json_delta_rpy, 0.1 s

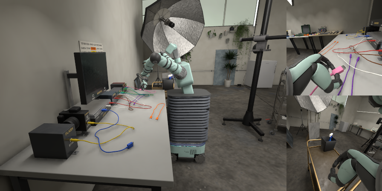R 440 -409 142, 29 -41 -86, -82 -57 0, 0, tips 14 32 91, 16 47 91, 5 37 62. L 477 326 76, 47 39 -79, 62 -79 -2, 6, tips 17 -26 91, 15 -51 92, 5 -38 52. Base. Camera 315 1719 423, 10 -96 -27, -100 -9 -2

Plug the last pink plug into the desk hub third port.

{"left": {"position": {"x": 11.9, "y": -10.7, "z": -0.3}, "rotation": {"roll": -0.1, "pitch": 0.3, "yaw": -4.0}, "grip": 0.00}}
